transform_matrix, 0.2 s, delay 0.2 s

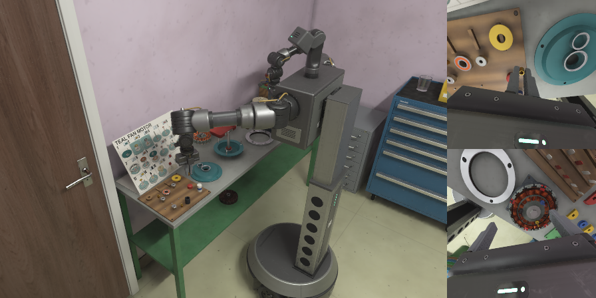R 419 -360 185, 0 0 -100, 73 -68 0, 110. L 484 371 60, 0 0 -100, -41 -91 0, 11. Base. Camera -494 1378 1121, 50 -67 -55, -80 -60 0
right matrix: 0.679 0.734 -0.001 0.419 0.734 -0.679 0.000 -0.360 -0.001 -0.001 -1.000 0.185; gripper: 0.110
left matrix: 0.912 -0.409 -0.001 0.484 -0.409 -0.912 0.001 0.371 -0.001 0.000 -1.000 0.060; gripper: 0.011
base: 0.000 0.000 0.000

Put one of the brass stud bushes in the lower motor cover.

right matrix: 0.679 0.734 -0.002 0.419 0.734 -0.679 0.000 -0.360 -0.001 -0.002 -1.000 0.184
left matrix: 0.892 -0.451 0.001 0.476 -0.451 -0.892 0.002 0.277 0.000 -0.003 -1.000 0.076; gripper: 0.008
